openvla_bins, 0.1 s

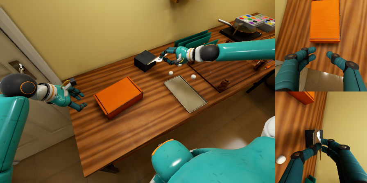R 144 -194 687, -69 -14 71, -40 -74 -53, 0, tips 0 -7 145, 12 6 146, -12 5 146. L -249 40 545, 28 23 93, 58 74 -35, 28, tips 0 23 145, 12 -22 146, -12 -22 147. Base. Camera 631, -1 -58 -82

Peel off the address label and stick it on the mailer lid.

118 133 124 128 120 116 0 128 128 128 128 128 128 128 128 128 128 128 128 128 128 128 56 128 128 128 128 128 128 128 128 128 128 128 128
